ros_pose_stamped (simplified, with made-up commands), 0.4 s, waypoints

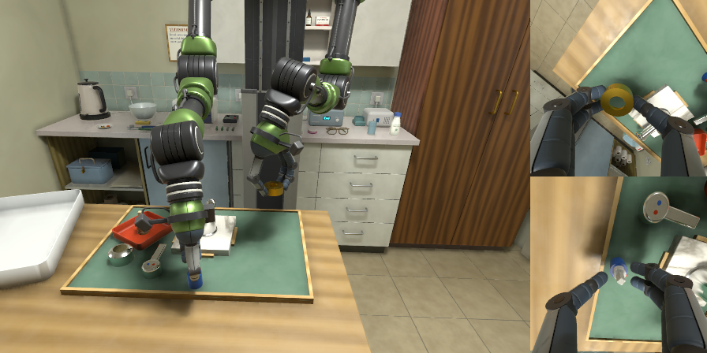R 678 -143 944, -9 -3 -100, -93 -34 10, 31, tips 0 -24 145, 12 24 146, -12 24 146. L 517 8 1037, -7 8 -99, 64 -76 -11, 33, tips 0 25 145, 12 -25 146, -12 -25 146. Base. Camera 1117 4 1343, -90 -2 -43, -3 100 2
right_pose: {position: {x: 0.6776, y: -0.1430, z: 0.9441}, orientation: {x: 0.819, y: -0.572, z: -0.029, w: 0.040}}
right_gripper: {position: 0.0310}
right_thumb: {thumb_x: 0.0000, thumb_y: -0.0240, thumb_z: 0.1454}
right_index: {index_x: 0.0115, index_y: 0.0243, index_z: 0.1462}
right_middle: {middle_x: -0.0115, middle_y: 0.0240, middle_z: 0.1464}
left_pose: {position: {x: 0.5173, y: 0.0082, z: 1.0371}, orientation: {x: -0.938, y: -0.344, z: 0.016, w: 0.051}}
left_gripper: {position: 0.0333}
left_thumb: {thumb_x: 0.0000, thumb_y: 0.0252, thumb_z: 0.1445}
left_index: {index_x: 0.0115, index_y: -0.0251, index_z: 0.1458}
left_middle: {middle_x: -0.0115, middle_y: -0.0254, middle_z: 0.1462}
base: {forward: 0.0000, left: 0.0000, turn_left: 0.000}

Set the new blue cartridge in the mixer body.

right_pose: {position: {x: 0.6779, y: -0.1431, z: 0.9350}, orientation: {x: 0.819, y: -0.572, z: -0.028, w: 0.040}}
right_gripper: {position: 0.0179}
right_thumb: {thumb_x: 0.0000, thumb_y: -0.0160, thumb_z: 0.1454}
right_index: {index_x: 0.0115, index_y: 0.0181, index_z: 0.1462}
right_middle: {middle_x: -0.0115, middle_y: 0.0177, middle_z: 0.1464}
left_pose: {position: {x: 0.5170, y: 0.0082, z: 1.0373}, orientation: {x: -0.938, y: -0.344, z: 0.016, w: 0.051}}
left_gripper: {position: 0.0185}
left_thumb: {thumb_x: 0.0000, thumb_y: -0.0064, thumb_z: 0.1309}
left_index: {index_x: 0.0115, index_y: 0.0007, index_z: 0.1352}
left_middle: {middle_x: -0.0115, middle_y: 0.0003, middle_z: 0.1360}
base: {forward: 0.0001, left: 0.0000, turn_left: 0.000}
